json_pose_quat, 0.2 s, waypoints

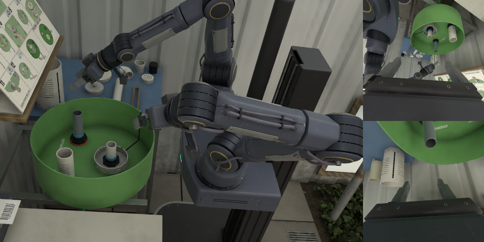R 555 -90 1024, 72 -6 -69, 9 100 0, 68. L 274 272 1182, 26 -63 -73, 93 38 0, 110. Base. Camera 307 965 1749, -9 -77 -63, -99 1 13
{"right": {"position": [0.555, -0.090, 1.024], "rotation": [0.395, 0.043, 0.918, -0.016], "gripper": 0.068}, "left": {"position": [0.274, 0.272, 1.182], "rotation": [0.304, 0.519, 0.772, -0.206], "gripper": 0.110}, "base": [0.000, 0.000, 0.000]}

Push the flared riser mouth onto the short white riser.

{"right": {"position": [0.524, -0.185, 1.013], "rotation": [0.372, 0.071, 0.925, -0.027]}, "left": {"rotation": [0.304, 0.519, 0.772, -0.205]}, "base": [-0.001, 0.000, 0.000]}
